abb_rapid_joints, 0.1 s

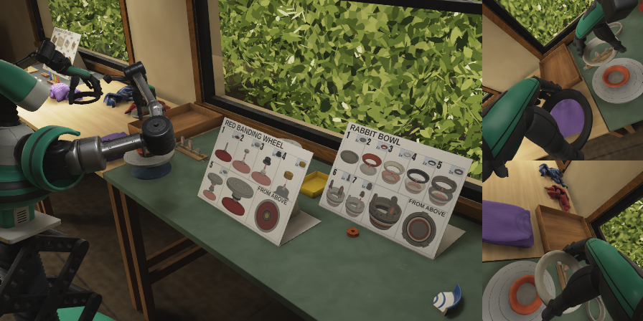R joints 108 50 -71 105 -96 75 -157, 551 -117 1049, 3 1 -100, 84 55 3, 96, tips 15 -12 123, 22 106 124, 4 105 125, -13 103 122, -28 100 104. L joints 121 38 -67 117 84 -100 65, 435 47 1124, 1 1 -100, -98 22 -1, 96, tips 15 15 121, 21 -109 123, 4 -108 124, -13 -106 122, -27 -98 106. Torso joints 177. Base. Camera -757 -1364 1713, 76 47 -45, 50 -86 -6
T_ROB_R: MoveAbsJ [107.8,50.4,-71.3,105.2,-95.6,75.3,-156.9], vmax, fine, tool0;
T_ROB_R: g_MoveTo 96.0;
T_ROB_R: Set_thumb [14.6,-12.2,122.8];
T_ROB_R: Set_index [21.6,106.3,124.0];
T_ROB_R: Set_middle [4.1,105.4,125.4];
T_ROB_R: Set_ring [-12.8,103.0,121.7];
T_ROB_R: Set_little [-28.0,100.1,104.5];
T_ROB_L: MoveAbsJ [121.1,38.2,-66.9,116.9,84.4,-99.6,64.9], vmax, fine, tool0;
T_ROB_L: g_MoveTo 96.0;
T_ROB_L: Set_thumb [14.9,15.2,120.8];
T_ROB_L: Set_index [21.2,-109.0,122.9];
T_ROB_L: Set_middle [3.6,-108.4,124.2];
T_ROB_L: Set_ring [-12.7,-105.7,121.6];
T_ROB_L: Set_little [-27.3,-97.7,105.8];
Set_torso [177.2];
Set_base [0.0,0.0,0.0];

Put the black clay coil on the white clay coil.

T_ROB_R: MoveAbsJ [101.1,55.9,-73.0,111.8,-98.9,68.9,-157.8], vmax, fine, tool0;
T_ROB_R: g_MoveTo 88.0;
T_ROB_R: Set_thumb [14.4,9.7,127.6];
T_ROB_R: Set_index [20.8,94.0,128.0];
T_ROB_R: Set_middle [4.6,99.6,126.1];
T_ROB_R: Set_ring [-12.6,99.5,122.6];
T_ROB_R: Set_little [-28.0,100.5,104.3];
T_ROB_L: MoveAbsJ [121.2,38.2,-66.9,116.8,84.4,-99.6,64.8], vmax, fine, tool0;
T_ROB_L: g_MoveTo 94.0;
T_ROB_L: Set_thumb [10.9,-2.8,124.8];
T_ROB_L: Set_index [20.2,-98.6,126.4];
T_ROB_L: Set_middle [4.1,-100.0,125.8];
T_ROB_L: Set_ring [-11.8,-97.6,123.5];
T_ROB_L: Set_little [-27.3,-97.7,106.0];
